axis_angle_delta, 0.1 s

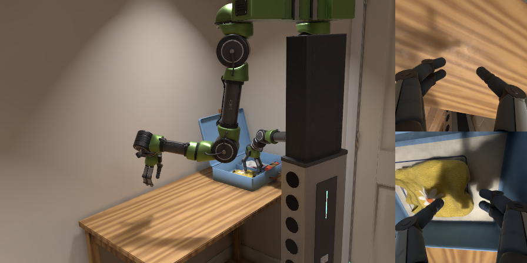R 483 -216 71, 10 2 -99, -97 -22 -10, 61, tips 0 -39 146, 12 39 147, -12 39 147. L 435 426 200, 19 -3 -98, 50 -86 12, 52, tips 0 35 145, 12 -34 146, -12 -34 146. Base. Camera -940 1065 782, 81 -53 -24, -56 -83 -5

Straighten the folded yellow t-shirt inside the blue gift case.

right position: -0.1 -0.1 -1.7; rotation: -0.49 -0.87 0.02 0.4; gripper: 5.9; thumb: 0.0 0.1 0.0; index: 0.0 -0.2 0.0; middle: 0.0 -0.1 0.0
left position: 0.0 0.0 0.0; gripper: 5.3; thumb: 0.0 0.0 0.0; middle: 0.0 0.0 0.0
base: 0.0 0.0 0.0
